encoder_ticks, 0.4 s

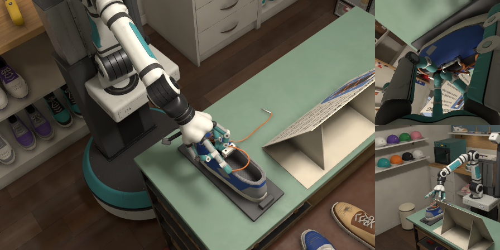R joints 10 1 108 28 42 -116, 633 -17 118, 56 22 -80, -7 97 22, 13, tips 0 -15 132, 113 -36 129, 8 12 132, -8 12 133, -113 -36 129. Torso joints 454. Base. Camera 1087 -420 1114, -48 33 -81, 66 75 -8
2158,2055,3281,2367,2523,730,13,0,-15,132,113,-36,129,8,12,132,-8,12,133,-113,-36,129,454,0,0,2048

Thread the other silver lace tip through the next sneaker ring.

2123,2023,3281,2223,2568,866,13,0,-15,132,112,-37,129,10,11,133,-9,11,133,-113,-36,129,454,0,0,2048
